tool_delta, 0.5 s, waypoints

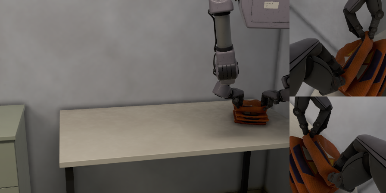R 658 629 1956, -13 87 47, -46 -47 75, 2, tips 19 32 124, 21 50 125, 5 47 126, -11 47 122, -28 49 110. L 531 629 1978, 28 87 40, -68 48 -56, 0, tips 15 -34 123, 21 -49 125, 5 -49 126, -11 -47 122, -28 -49 110. Base. Camera 730, 0 28 96, 100 -1 0

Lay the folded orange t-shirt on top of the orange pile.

R502497501500500500498t499528488i499480491m500491495r499501500l500501500 L502503501t504472488i499518491m500511494r500499500l500500500 B500500500
